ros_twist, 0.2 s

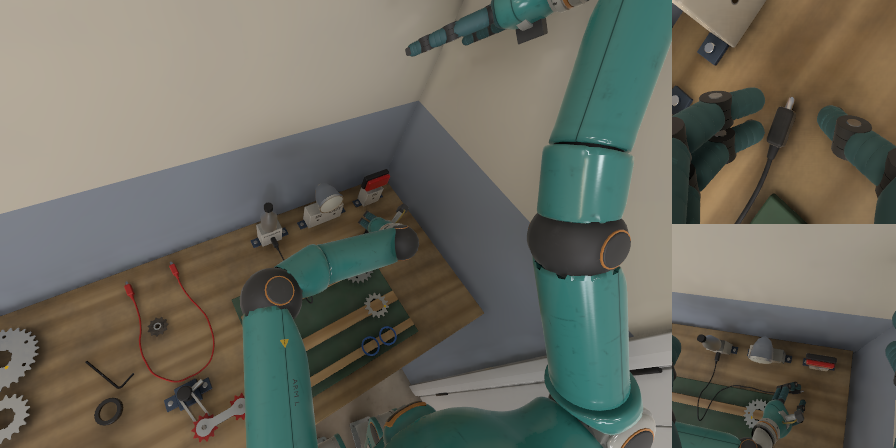R 647 -157 527, 60 29 -75, 36 -93 -8, 126, tips 0 -75 146, 12 74 147, -12 74 147. L 597 -156 32, 58 -23 -78, -69 -65 -32, 33, tips 0 30 148, 12 -20 146, -12 -20 147. Camera 258 215 771, 43 -31 -85, -35 -92 16

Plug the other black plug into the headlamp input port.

right_twist: {linear: {x: 0.000, y: 0.001, z: 0.000}, angular: {x: 0.00, y: 0.00, z: 0.00}}
right_gripper: {position: 0.126}
right_thumb: {thumb_x: 0.000, thumb_y: 0.000, thumb_z: 0.000}
right_index: {index_x: 0.000, index_y: 0.000, index_z: 0.000}
right_middle: {middle_x: 0.000, middle_y: 0.000, middle_z: 0.000}
left_twist: {linear: {x: -0.055, y: 0.033, z: 0.034}, angular: {x: -0.18, y: -0.49, z: -0.15}}
left_gripper: {position: 0.028}
left_thumb: {thumb_x: 0.000, thumb_y: -0.041, thumb_z: -0.011}
left_index: {index_x: 0.000, index_y: 0.000, index_z: 0.000}
left_middle: {middle_x: 0.000, middle_y: 0.000, middle_z: 0.000}
